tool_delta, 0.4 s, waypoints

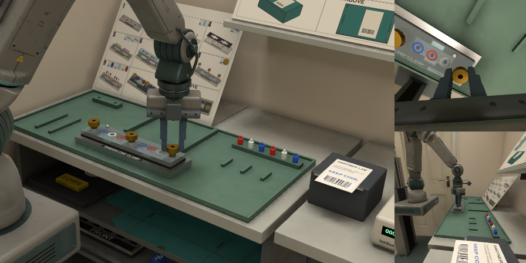R -30 553 1134, 0 100 1, 100 0 3, 25. Camera 620, 2 42 91, 100 -4 0

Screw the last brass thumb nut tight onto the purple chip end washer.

R497503500500500611495
